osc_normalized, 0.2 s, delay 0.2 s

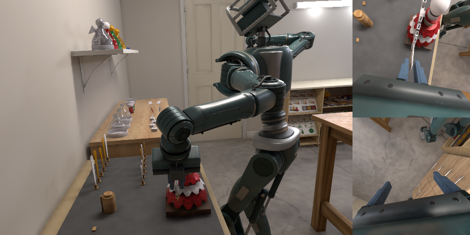R 248 -397 1136, 0 0 -100, 0 100 0, 110. L -18 674 971, 29 -31 -90, -74 -67 0, 14. Base. Camera -394 1105 1306, 62 -74 -26, -77 -63 -5

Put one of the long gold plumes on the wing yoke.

[0.000, 0.000, 0.000, 0.000, 0.000, 0.000, -1.00, 0.038, 0.028, 0.126, 0.022, 0.021, 0.013, 0.63, 0.000, 0.000, 0.000]
